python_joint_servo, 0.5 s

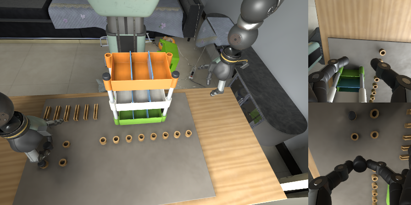R joints 104 35 -121 85 -70 15 -40, 579 -259 952, -5 0 -100, -100 1 5, 19, tips 0 -19 145, 23 87 141, 0 18 146, -23 85 142. L joints 124 66 -131 128 -75 4 -32, 400 337 987, 0 0 -100, 100 -1 0, 38, tips 0 29 145, 23 -103 129, 0 -27 147, -23 -102 129. Torso joints 783. Base. Camera 778 10 1458, -55 14 -82, 12 99 9
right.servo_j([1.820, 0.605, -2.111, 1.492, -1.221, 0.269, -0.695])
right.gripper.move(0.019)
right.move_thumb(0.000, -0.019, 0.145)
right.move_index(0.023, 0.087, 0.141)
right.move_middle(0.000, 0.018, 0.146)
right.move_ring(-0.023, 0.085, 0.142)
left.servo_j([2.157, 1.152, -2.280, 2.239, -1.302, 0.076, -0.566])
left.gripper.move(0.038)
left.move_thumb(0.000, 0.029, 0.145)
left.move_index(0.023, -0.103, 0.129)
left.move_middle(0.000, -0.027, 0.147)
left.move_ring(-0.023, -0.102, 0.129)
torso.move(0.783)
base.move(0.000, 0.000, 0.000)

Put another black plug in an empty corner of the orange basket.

right.servo_j([2.078, 0.557, -2.117, 1.687, -1.292, 0.438, -0.501])
right.gripper.move(0.004)
right.move_thumb(0.000, -0.008, 0.141)
right.move_index(0.023, 0.080, 0.144)
right.move_middle(0.000, 0.002, 0.140)
right.move_ring(-0.023, 0.089, 0.140)
left.servo_j([2.159, 1.152, -2.279, 2.239, -1.303, 0.078, -0.566])
left.move_index(0.023, -0.102, 0.129)
torso.move(0.782)
